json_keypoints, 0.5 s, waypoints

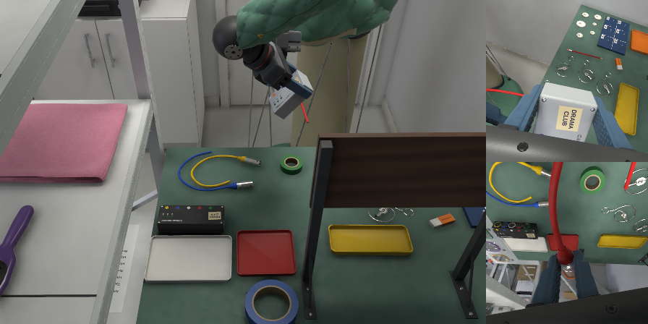R 473 322 261, 39 40 -83, -86 48 -17, 18. L 473 409 300, -66 35 -66, 50 87 -4, 60. Camera 1157 1017 924, -46 -55 -69, -76 65 -1
{"right": {"points": [426.2, 274.2, 360.3, 489.1, 312.9, 263.9, 456.8, 331.1, 257.5]}, "left": {"points": [552.6, 367.7, 379.1, 493.0, 444.0, 297.9, 453.3, 374.9, 301.2]}}

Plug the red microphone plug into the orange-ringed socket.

{"right": {"points": [431.4, 282.6, 360.2, 486.6, 326.2, 262.4, 469.0, 335.9, 258.9]}, "left": {"points": [553.9, 367.9, 379.4, 491.5, 438.7, 297.5, 456.7, 378.4, 301.5]}}
